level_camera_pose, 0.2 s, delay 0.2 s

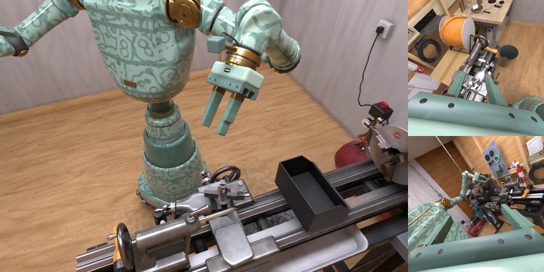R -546 311 640, 97 7 -25, -26 38 -89, 110. L 1 365 387, -43 71 -56, -53 30 79, 46. Camera 625, -4 72 70, 100 5 0
R364578410597507475474538411110 L500591347457571444447530579046

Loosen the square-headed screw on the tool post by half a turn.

R363578410 L500593344460575448460537584046
